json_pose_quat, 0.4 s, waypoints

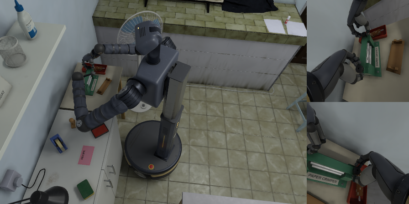R 611 -58 113, 0 3 -100, 98 21 0, 31, tips 15 24 124, 24 70 125, 6 70 125, -10 40 63, -22 41 57. L 547 102 115, -2 -2 -100, -79 62 0, 31, tips 15 -24 124, 24 -70 126, 6 -69 125, -10 -41 63, -22 -40 57. Base. Camera -339 827 1418, 23 -52 -82, -89 -46 4
{"right": {"position": [0.611, -0.058, 0.113], "rotation": [0.012, -0.629, -0.778, -0.011], "gripper": 0.031, "thumb": [0.015, 0.024, 0.124], "index": [0.024, 0.070, 0.125], "middle": [0.006, 0.070, 0.125], "ring": [-0.010, 0.040, 0.063], "little": [-0.022, 0.041, 0.057]}, "left": {"position": [0.547, 0.102, 0.115], "rotation": [0.013, 0.437, -0.899, 0.004], "gripper": 0.031, "thumb": [0.015, -0.024, 0.124], "index": [0.024, -0.070, 0.126], "middle": [0.006, -0.069, 0.125], "ring": [-0.010, -0.041, 0.063], "little": [-0.022, -0.040, 0.057]}, "base": [0.000, 0.000, 0.000]}

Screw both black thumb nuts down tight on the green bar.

{"right": {"position": [0.628, -0.041, 0.113], "rotation": [0.000, -0.629, -0.778, -0.001], "gripper": 0.022, "thumb": [0.015, 0.023, 0.124], "index": [0.024, 0.069, 0.125], "middle": [0.006, 0.069, 0.125], "ring": [-0.010, 0.040, 0.065], "little": [-0.021, 0.039, 0.059]}, "left": {"position": [0.571, 0.098, 0.115], "rotation": [0.002, 0.437, -0.900, -0.001], "ring": [-0.010, -0.041, 0.065], "little": [-0.022, -0.040, 0.058]}}
